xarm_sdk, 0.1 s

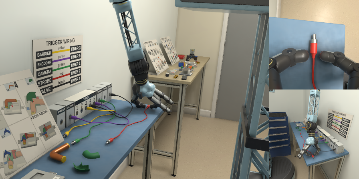R 406 -529 867, -11 -47 -88, -99 2 12, 21, tips 0 -23 157, 30 124 157, 0 22 160, -30 122 160. Camera 48 921 1350, 28 -93 -25, -95 -30 6
arm.set_servo_cartesian([405.8, -528.5, 867.5, 172.3, -27.8, -87.5])
arm.set_gripper_position(119)
arm.move_thumb(0.0, -22.8, 156.6)
arm.move_index(30.3, 124.3, 156.9)
arm.move_middle(0.0, 21.8, 159.9)
arm.move_ring(-30.3, 121.8, 159.6)

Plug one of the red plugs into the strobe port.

arm.set_servo_cartesian([405.1, -528.5, 865.8, 172.1, -27.7, -87.4])
arm.set_gripper_position(89)
arm.move_thumb(0.0, -19.8, 157.6)
arm.move_index(30.3, 123.9, 157.4)
arm.move_middle(0.0, 17.8, 159.9)
arm.move_ring(-30.3, 124.8, 156.6)
